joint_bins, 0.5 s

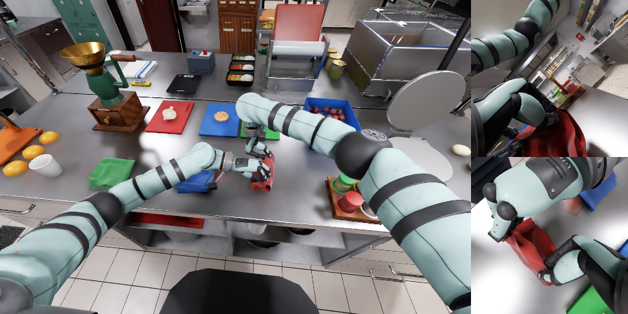R joints 83 14 -73 52 111 -112 3, 525 -54 940, -2 -74 -67, 2 67 -74, 0, tips 12 28 105, 17 40 105, 4 41 105. L joints 43 30 -49 87 134 -50 -63, 433 -51 941, -2 -67 -74, 2 74 -67, 0, tips 10 -28 105, 14 -41 105, 4 -42 105. Torso joints 300. Base. Head 6 46. Camera 110 9 1425, 64 7 -77, 10 -100 -1

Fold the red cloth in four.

122 139 133 142 124 138 124 0 128 128 128 128 128 128 128 128 128 138 130 116 130 114 137 143 0 128 128 128 128 128 128 128 128 128 128 128 128 128 128 128
